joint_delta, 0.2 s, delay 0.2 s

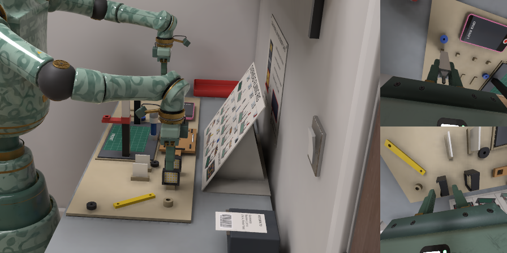R joints 76 36 -80 68 106 -98 61, 571 -276 92, 0 0 -100, 0 100 0, 42. L joints 63 59 -64 88 107 -105 -120, 491 401 116, 0 0 -100, 3 -100 0, 22. Torso joints 356. Base. Camera 656 -1549 741, -3 92 -39, 100 5 4

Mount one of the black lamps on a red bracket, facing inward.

L588496457607587411842478 B500500500
